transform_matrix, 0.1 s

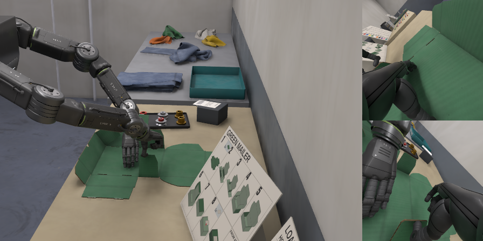R 631 -98 72, 10 11 -99, 59 79 15, 29, tips 13 11 90, 13 68 91, 6 36 62, -8 34 56, -17 33 50. L 534 -9 -3, 1 -2 -100, -4 100 -2, 81, tips 13 32 88, 18 -110 89, 3 -112 90, -10 -111 87, -26 -104 71. Base. Camera 677 -1642 787, 4 93 -36, 100 -3 2
right matrix: -0.801 0.590 0.100 0.631 0.598 0.794 0.109 -0.098 -0.015 0.147 -0.989 0.072; gripper: 0.029; thumb: 0.013 0.011 0.090; index: 0.013 0.068 0.091; middle: 0.006 0.036 0.062; ring: -0.008 0.034 0.056; little: -0.017 0.033 0.050
left matrix: -0.999 -0.044 0.012 0.534 -0.044 0.999 -0.021 -0.009 -0.011 -0.021 -1.000 -0.003; gripper: 0.081; thumb: 0.013 0.032 0.088; index: 0.018 -0.110 0.089; middle: 0.003 -0.112 0.090; ring: -0.010 -0.111 0.087; little: -0.026 -0.104 0.071
base: 0.000 0.000 0.000

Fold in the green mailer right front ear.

right matrix: -0.716 0.690 0.100 0.592 0.698 0.710 0.096 -0.136 -0.005 0.138 -0.990 0.097; thumb: 0.013 0.010 0.090
left matrix: -0.999 -0.044 0.000 0.532 -0.044 0.999 0.000 -0.006 0.000 0.000 -1.000 -0.019; thumb: 0.012 0.026 0.093; index: 0.017 -0.110 0.090; middle: 0.002 -0.085 0.100; little: -0.026 -0.105 0.070
